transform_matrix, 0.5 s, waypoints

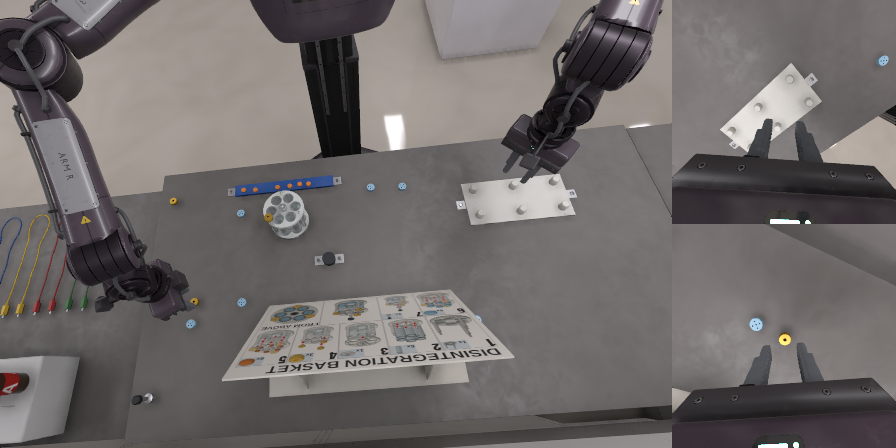R 545 -421 57, 0 0 -100, -93 -37 0, 33. L 420 337 157, 0 0 -100, -77 -64 0, 30. Base. Camera 746 -42 790, -40 -2 -92, 14 99 -9
right matrix: 0.371 -0.929 0.003 0.545 -0.929 -0.371 0.000 -0.421 0.001 -0.003 -1.000 0.057; gripper: 0.033
left matrix: 0.635 -0.772 0.001 0.420 -0.772 -0.635 0.001 0.337 0.000 -0.002 -1.000 0.157; gripper: 0.030
base: 0.000 0.000 0.000

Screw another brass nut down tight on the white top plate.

right matrix: 0.371 -0.929 0.000 0.544 -0.929 -0.371 0.001 -0.424 -0.001 0.000 -1.000 0.018
left matrix: 0.635 -0.772 0.002 0.421 -0.772 -0.635 0.001 0.337 0.001 -0.002 -1.000 0.157
